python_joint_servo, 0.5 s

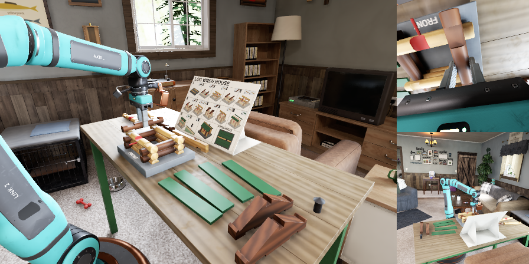R joints -25 -18 121 0 77 25, 428 176 120, 0 0 -100, -1 100 0, 28. Camera 77 -614 405, 59 72 -37, 77 -64 -2
arm.servo_j([-0.445, -0.314, 2.103, 0.003, 1.346, 0.439])
arm.gripper.move(0.028)

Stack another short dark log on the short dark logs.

arm.servo_j([-0.442, -0.310, 2.122, 0.003, 1.324, 0.437])
arm.gripper.move(0.025)
